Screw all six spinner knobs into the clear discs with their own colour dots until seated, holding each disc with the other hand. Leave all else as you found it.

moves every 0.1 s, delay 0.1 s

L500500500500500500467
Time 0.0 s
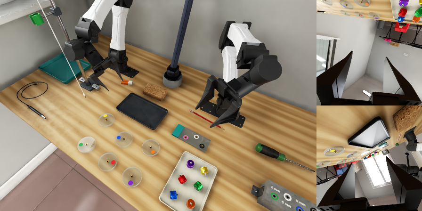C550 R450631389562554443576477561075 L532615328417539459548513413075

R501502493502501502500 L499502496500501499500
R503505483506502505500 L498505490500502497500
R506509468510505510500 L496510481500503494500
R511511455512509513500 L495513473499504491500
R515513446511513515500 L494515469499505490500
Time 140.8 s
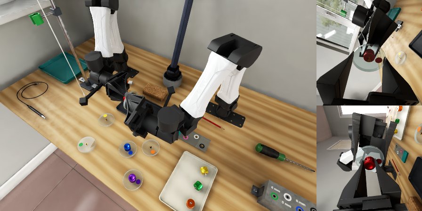C550 R472606350586498448496599488024 L468611345413503550512598514069

R501500499562498462500 L501497503437503540500
R502501500562498462495 L501500503437502539500
R502503500563498462500 L500501503437502539500
R502503502564498462500 L500501504437503539500
R502503502563498462500 L499500503437503539500
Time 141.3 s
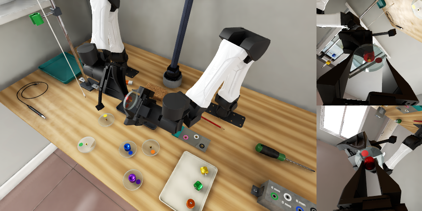C550 R472607349585498448547546575024 L469611345414500551456550425069

R502502503563498461500 L499500502438502539500
R502502503563497461500 L499500501437502539500
R502500503563498461500 L499499501437502540500
R502498503562498461500 L499498500436502540500
R503498503563498461500 L499498499437502540500
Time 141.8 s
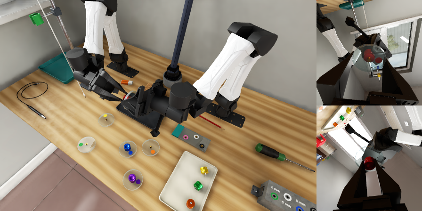C550 R472608351585498448541441570024 L469612345416501554454445430069

R503498503563498462500 L498499498437501540500
R503499503563498462500 L498500498438501540500
R503499502563499461500 L498500497438501540500
R503499500557499465516 L498499496444500536500
R501497499525500484500 L498496497475499516500
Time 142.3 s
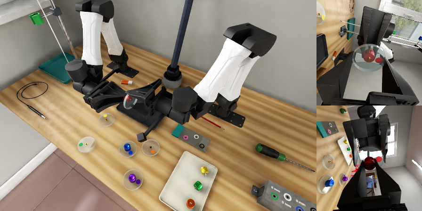C550 R473607352585498448491401489032 L468612345417503556503400509069

R500494499488500507500 L497493499509499495500
R501497499463500522500 L498493498534498479500
R502498499453500529500 L499493497545497473500
R500500498450501531500 L500492499548498471500
R500501499455501528477 L500495501543499474500
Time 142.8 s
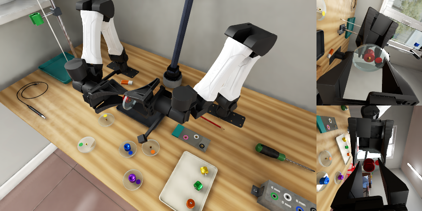C550 R473607352585498448511403522040 L468611344416502555483404476069

R499502499483500510500 L500499501516500491500
R499502500515500490500 L500502500484500510500
R501500502537499477500 L500502499462500524500
R502500503547499471500 L500501498453501530500
R501499502550499469492 L500500498450501531500
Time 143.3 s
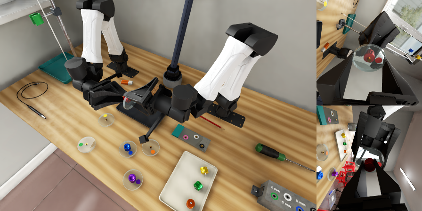C550 R473608352585498448507401514024 L468612345417502555487402484069

R500499501548499470500 L499500499452501530500
R499499500535500479500 L499499499466500522500
R499500500522500487500
hold
hold
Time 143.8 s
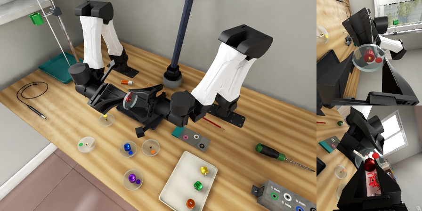C550 R473607352585498448482405474024 L468612345417503555513404525069

L501500499496499503500
hold
R500502500506500498522
R500500500503500499500 L500500499498500501500
R501499500500500500500 L500501500500500500500
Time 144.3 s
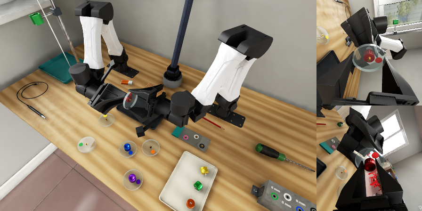C550 R473607352585498447481406473039 L468612345417503555514405526069

R499498499499504501500
R498497499500510502500
R499496499502517503500
R497497498503524505500
R497498497505528507500
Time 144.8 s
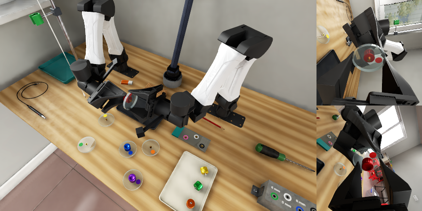C550 R473606351575501433480405476046 L468613345417504556513404525069

R497501496506530508500
R498502497507530509500
R498504498507529508500
R498503499506525507500
R498503500504520506500
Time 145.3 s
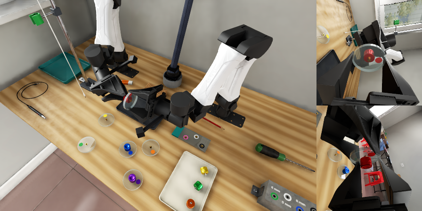C550 R472606350539515409480405476046 L468613345417504555513404525069

R499502500502514505500
R500501501501509504500
hold
R501501502501502501471
hold
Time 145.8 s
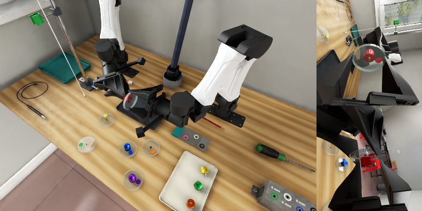C550 R472606349526518405481405477044 L468613345417504555513404525069

R500501501500500500500
hold
hold
R501497501499500500492
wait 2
R500498500 L500499500500500501510
R499498499500500501500 L502499499
R493501500500499504500 L509499494
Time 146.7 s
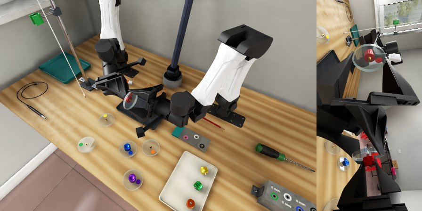C550 R472607349525520405481405475024 L468612345417503556513404525075

R488502498500498509500 L516501488502499499500
R482508488500497522500 L525503477509492493500
R479514477501496535500 L531505468518484486467
R480520468502493543500 L531509468526478481500
R482522465503490545500 L528514469530475479500
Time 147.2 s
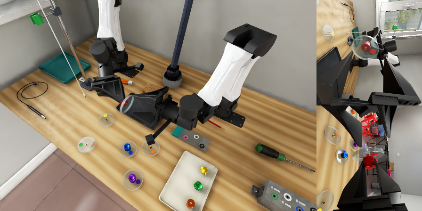C550 R466612345522530407511405472024 L477614337411505546501401513054

R482523462504487546500 L526517470533474478500
R483524461505485545500 L527519470534473479500
R482523461505484544500 L527519470534471481500
R481523462506482544500 L527519470534470483500
R484522464507480543500 L527517469533469484500
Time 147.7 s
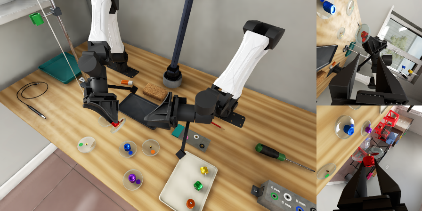C550 R460623331515548414568432474024 L487620325403517517478408467042

R487521464508478541500 L527515468532468486500
R487523465508478538500 L527515468532467488500
R487527466508479534500 L527516469531466489500
R490531469506484525500 L527516470530465491500
R495534472503489515500 L526516470529464492500
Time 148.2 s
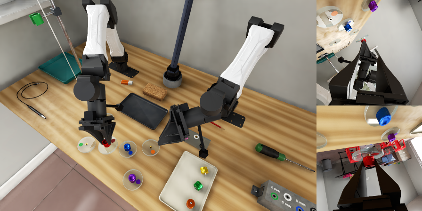C550 R452635315506566425600490499024 L499629310410540481494445417042

R498533479502495507500 L527516469528463493500
R499530484 L528516468527462493500
R501523489 L529516467526460494500
R502516492499499501500 L529517467524459495500
R501510494 L530518467522458496500
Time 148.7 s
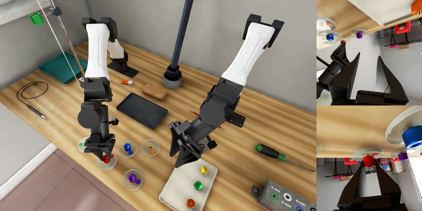C550 R451649309504570428600499505024 L510635299431559459535478409042

R501508496 L531518468519458496500
L530516471516461497500
R500507501500500501518 L527513474513465498500
L521510479509472498500
R501505503 L515508485506480498500
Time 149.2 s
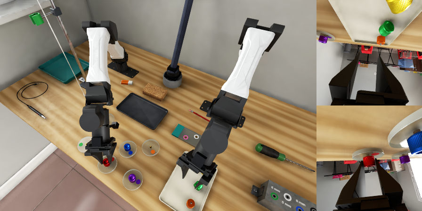C550 R451651308504568426600500505042 L524643285466577445584498445042

R501495507 L508505491503488499500
R503484513501499500500
R512470525501497500500
R523462533501494500533
R540470539502490500500
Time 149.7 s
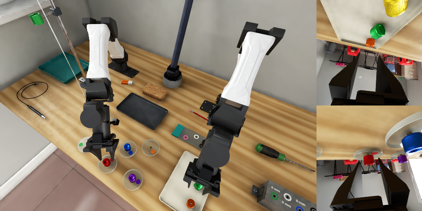C550 R453647312505569428600500506042 L526644282475579444590498457042

R553484540503487500500
R560499541505485501500
R560506539505484502500
R554506535505486501500
R546503529504488501500
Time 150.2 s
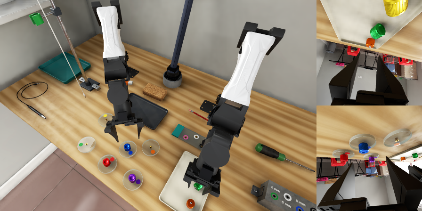C550 R474641328517572433597500524075 L526644282475579444590498457042

R533500521502492501500
R522499514501494500500
R512500509501497500500
hold
hold
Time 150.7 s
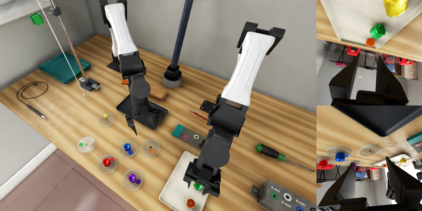C550 R488642336525575438593499536075 L526644282475579444590498457042

hold
R500504499
R501510496
R504519492
R505527488 L501500498
R506528485 L500503496
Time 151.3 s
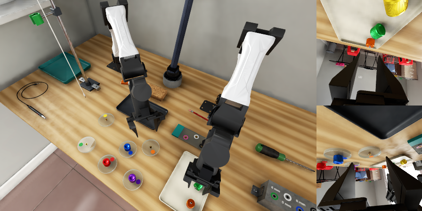C550 R489647334524575438593499536075 L526644282475579444590498457042

R507524483 L498508494501500499500
R507515481 L497515490
R507509480 L496520487501500499500
R508505481 L494522486
R506504483 L493521485
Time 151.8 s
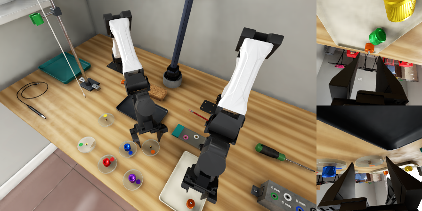C550 R492653327525575438593499536075 L525651279476581446590498456042

R503504486 L494517486
R503505491 L494513487
L495508489
L497504492
L498502495
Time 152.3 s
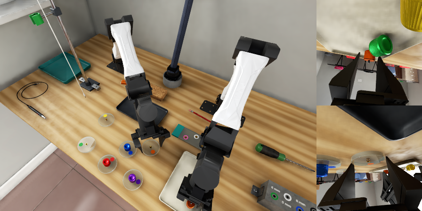C550 R493653323525574438593499536075 L523656275476581446590498457042

hold
hold
R500505500501500500487 L500499497499500500475
hold
hold
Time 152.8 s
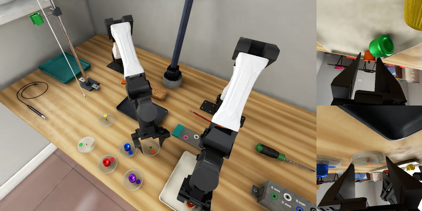C550 R493653323525574438593499536075 L522656275476581446590498456027

hold
hold
L500500497499500501492
hold
R500505500501500500492
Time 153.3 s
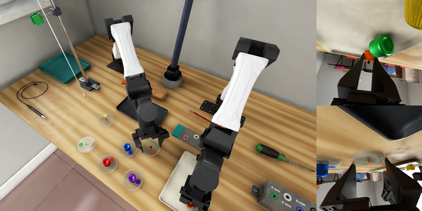C550 R493653323525574438593499536068 L522656274475580445590498457024

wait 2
R499495504
R496483510
R490465518500501500500
R485451524499502500500
R472451527498505499500
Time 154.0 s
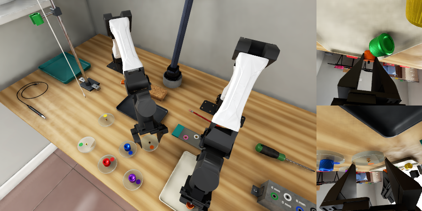C550 R490645328524576439594499535068 L522656274475580445590498457024

R457463529498508499500
R444481530499511500500
R440496530500513500500
R447512527500512500500
R459524522500509500500
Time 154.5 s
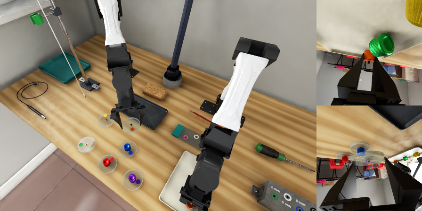C550 R471637339515575435597499523068 L522656274475580445590498457024

R475531513
R487532505499503499500
R494524500
R497517498
R498510499500500500500
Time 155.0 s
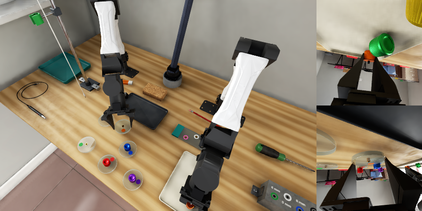C550 R462650344511575435599499516068 L522656274475580445590498457024

R499506500
hold
hold
R499504500
R499507500
R499509499
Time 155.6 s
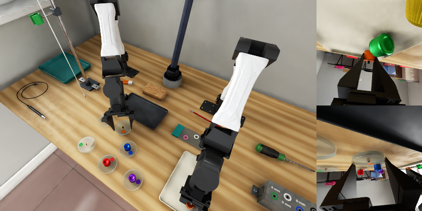C550 R462652344511575435599499516068 L522656274475580445590498457024

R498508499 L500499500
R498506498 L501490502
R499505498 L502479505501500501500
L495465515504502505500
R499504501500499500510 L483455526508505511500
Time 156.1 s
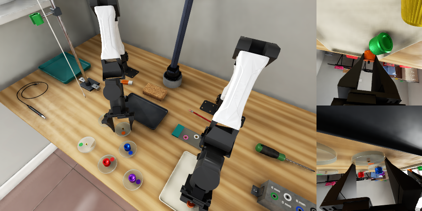C550 R461654343511575434599499516068 L523653276475581447590499456024

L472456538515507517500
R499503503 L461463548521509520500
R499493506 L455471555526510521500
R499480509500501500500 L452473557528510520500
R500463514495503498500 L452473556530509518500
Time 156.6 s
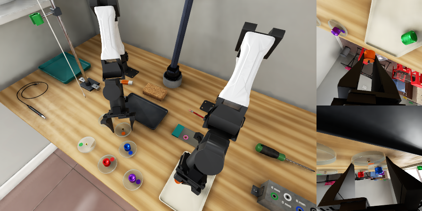C550 R461653344512575435599499517075 L509638295449582474580534451024

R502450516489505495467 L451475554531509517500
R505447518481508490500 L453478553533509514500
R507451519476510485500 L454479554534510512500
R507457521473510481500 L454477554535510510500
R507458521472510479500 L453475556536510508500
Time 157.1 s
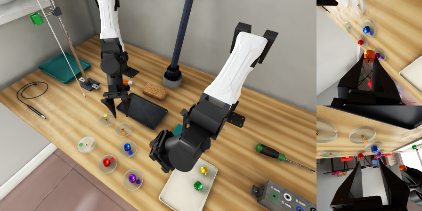C550 R463632351513555418599489508042 L488629318431570520562571467024

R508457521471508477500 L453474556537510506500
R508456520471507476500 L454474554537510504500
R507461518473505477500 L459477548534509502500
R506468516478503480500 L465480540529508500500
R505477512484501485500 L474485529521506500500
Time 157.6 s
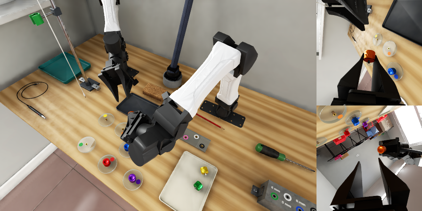C550 R466614359514513402591459508042 L470618340433543561555584501024

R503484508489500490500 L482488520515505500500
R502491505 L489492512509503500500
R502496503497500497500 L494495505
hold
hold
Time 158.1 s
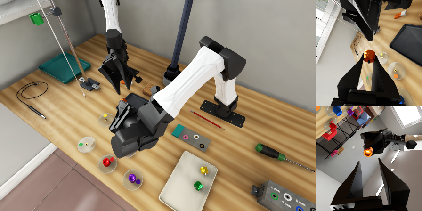C550 R467610362514499401586450513042 L464615347437533570556582513024

hold
R500499497497498499500
R499500493495496499500
R499503488493494498500
R499506484492493498500
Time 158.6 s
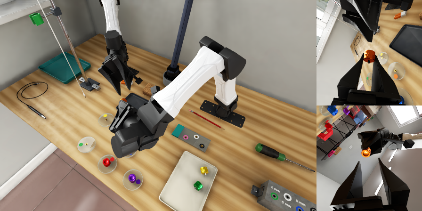C550 R467609360518494402585450519042 L464615347437533570556582513024

R500506481492492498500
R502505480493493499500
R503502480495495500500
R504499481
R503498485
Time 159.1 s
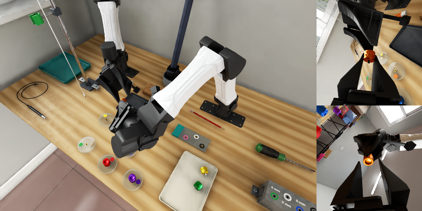C550 R468611352527485405582451531042 L464615347437533570556582513024

R502498489
hold
hold
hold
R500500499500500500475
hold
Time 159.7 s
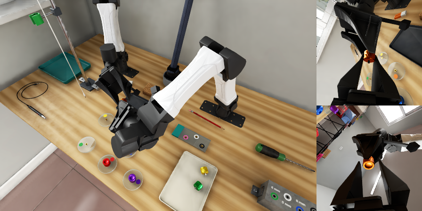C550 R468611349527485405582451531042 L464615347437533570556582513024

hold
R502500499
hold
R501500499500500500492
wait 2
L498499500500500501524
hold
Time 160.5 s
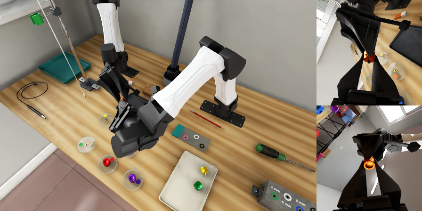C550 R468611349526485405582451530024 L464615347437532570556582513026

L498499501
hold
R500500502 L500499497
R498500507 L501497491
R497501514 L503496487
R496501520 L505497481
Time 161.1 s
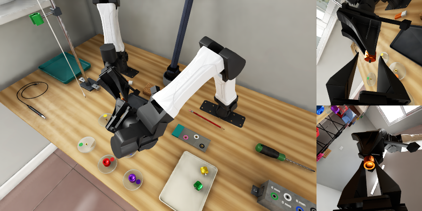C550 R468611350526485405582451530024 L464614346437532570556582512048

R492501517501500503500 L508502486495503501460
R489503507504501510500 L509508500485508503460
R484505495509502518500 L512516517471514506460
R480508487514502526500 L516524526458520509478
R476508483516500531500 L520525534449525511500
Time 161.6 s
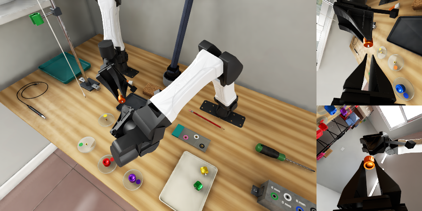C550 R463614354526497404588461526024 L468618345442545568552585488000

R474507483517498533500 L522525537445528513500
R473506484517495533500 L522524535444529514500
R473506484517493532500 L520524531444529514500
R474508484518490530500 L516524523445529513500
R476511485520487528500 L512525513445530512500
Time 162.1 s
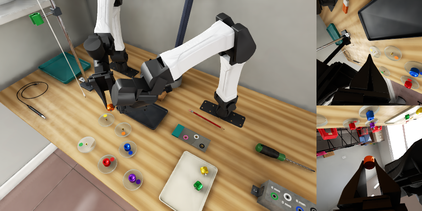C550 R452619346524535409597501526024 L476628360452580537515548414000

R482514487521483528500 L506525502445531510500
R491517490523479527500 L500523492444531507500
R501521495525476527500 L495522485444531504500
R511525500526472527500 L493521482444530501500
R520529504527468526500 L490522481444529498500
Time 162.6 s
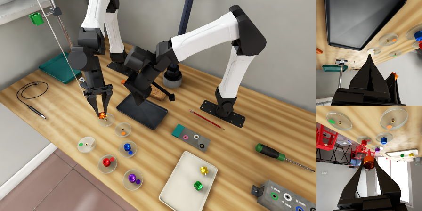C550 R447625342524568431582523552024 L476638360448585494472476407000

R523531506528466525500 L487525479444527496500
R524531507527465523500 L484527479454521495500
R523530507526464521500 L482527479470512496500
R520529506523467517500 L482521484486506498500
R516529504519474513500 L486516490
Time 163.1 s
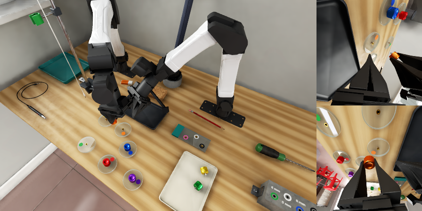C550 R457640345516597480531514594024 L469649350441567455445426461000

R511526502513483509500 L494511492
R506520501507491505500
R503513500
hold
R500502499
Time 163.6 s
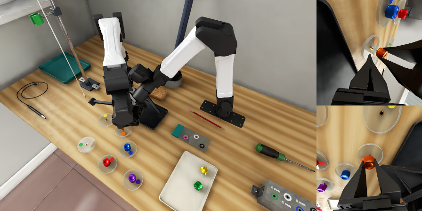C550 R461648346508600497512502599024 L466652348441567454444426464000

hold
hold
R503503500500499500500 L496504498
R504503501 L494507498
R503503501499499499500 L495511498
L497512498
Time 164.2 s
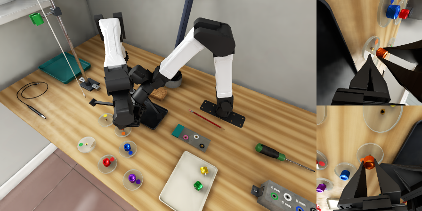C550 R461649346509600497511502599024 L466654347441567454443426464000

R502500500 L498510498501500500500
L500508499
L501509500501500499500
L504512501501500497500
L508517502503501495500
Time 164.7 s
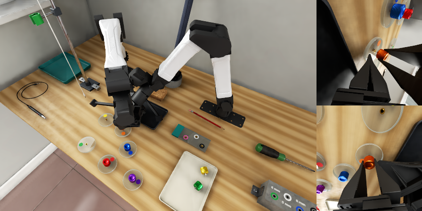C550 R461650346509600497511502599024 L465656347441567455444426463000

L511522503504501493500
L514529507505502491500
L517534508507502490500
L518536507507502489500
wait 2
R502498499
R502500499
R502501499
R502501499
hold
R502500500
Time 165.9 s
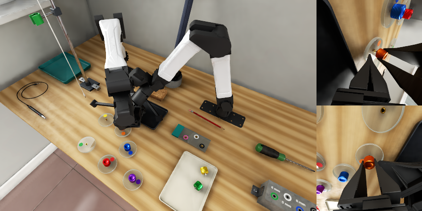C550 R462650346509600496511503599024 L465656347441567455444426463000

R502501501
R501502501
R501502501500500500500
R501502501
R501503502501500500500
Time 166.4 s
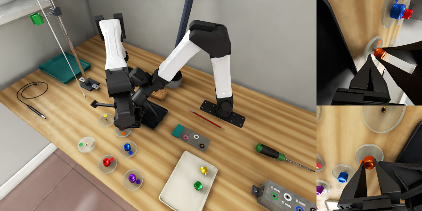C550 R462651346509600496511503599024 L464656347440566455444425463000

R502505503502500500500
hold
R501505502
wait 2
R500504500501524500500
R500503498501548500500
R501502498502565499500
R502502499502571498500
R502502499501572498500
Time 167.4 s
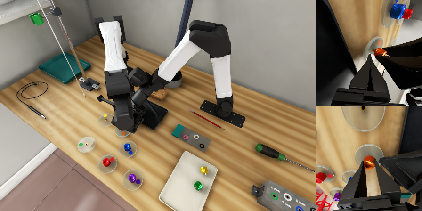C550 R461651346506600493561501579024 L464656347440566455445425463000

R502502499501566498500
R502502499501545498500
hold
hold
hold
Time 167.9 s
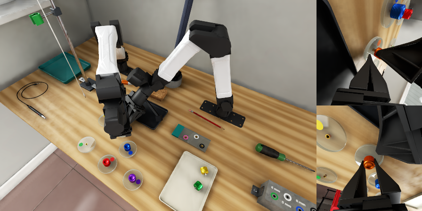C550 R461651346503600491598499520024 L464656347440566455445425463000

L509518505504501494500
L502501502501500499500
L506493504500500500500
R501501499 L514488508
R501492499500498500500 L525482511501502500500
R500482499498494499500 L532479509501504501540
